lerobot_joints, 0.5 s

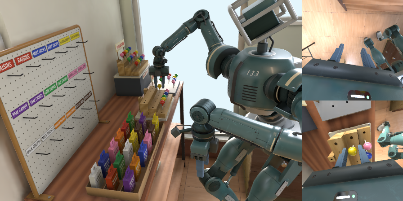R joints 17 128 -43 115 -62 56 -58, 280 -516 112, 4 -2 -100, -82 57 -5, 33. L joints 89 51 -80 108 -88 99 11, 436 217 124, 0 0 -100, -72 -69 0, 53. Torso joints 313. Base. Camera 775 756 686, -29 -85 -44, -93 36 -9
{"right_j1.pos": 17.2, "right_j2.pos": 128.4, "right_j3.pos": -42.7, "right_j4.pos": 115.2, "right_j5.pos": -62.2, "right_j6.pos": 56.4, "right_j7.pos": -58.2, "right_grip.pos": 30, "left_j1.pos": 88.9, "left_j2.pos": 50.8, "left_j3.pos": -80.3, "left_j4.pos": 108.4, "left_j5.pos": -87.7, "left_j6.pos": 98.7, "left_j7.pos": 11.5, "left_grip.pos": 48, "t1.pos": 312.5, "forward.pos": 0.0, "left.pos": 0.0, "turn_left.pos": 0.0}

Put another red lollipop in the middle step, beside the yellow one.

{"right_j1.pos": 24.5, "right_j2.pos": 132.5, "right_j3.pos": -45.5, "right_j4.pos": 111.3, "right_j5.pos": -57.1, "right_j6.pos": 63.9, "right_j7.pos": -66.7, "right_grip.pos": 30, "left_j1.pos": 88.9, "left_j2.pos": 50.7, "left_j3.pos": -80.3, "left_j4.pos": 108.5, "left_j5.pos": -87.7, "left_j6.pos": 98.8, "left_j7.pos": 11.5, "left_grip.pos": 48, "t1.pos": 312.5, "forward.pos": 0.0, "left.pos": -0.1, "turn_left.pos": 0.0}
